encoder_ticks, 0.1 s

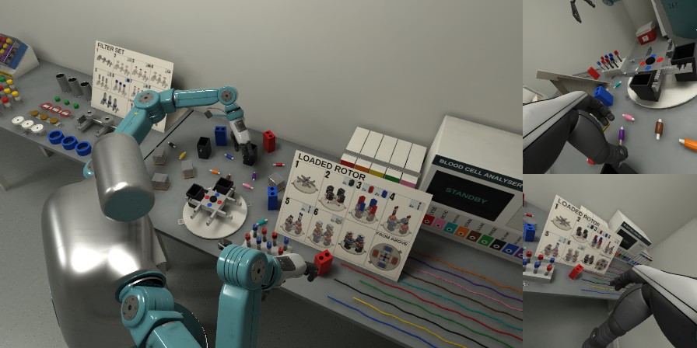R joints 144 77 -72 115 -81 108 -141, 399 -370 311, 0 0 -100, 100 0 0, 96, tips 15 -12 123, 21 106 124, 4 106 125. L joints 115 49 -93 77 128 -76 -59, 572 240 109, -1 -1 -100, -9 100 -1, 51, tips 15 -14 124, 21 -79 126, 4 -80 126. Torso joints 185. Base. Camera 175 -684 1092, 31 60 -74, 89 -46 0
3683,2926,1229,3352,1132,3281,445,96,15,-12,123,21,106,124,4,106,125,3353,2609,985,2924,3501,1180,1375,51,15,-14,124,21,-79,126,4,-80,126,185,0,0,2048

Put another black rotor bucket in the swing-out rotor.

3683,2926,1229,3352,1132,3281,445,96,15,-12,123,21,106,124,4,106,125,3380,2627,938,2907,3455,1276,1510,51,15,-14,124,21,-79,126,4,-81,126,185,0,0,2048
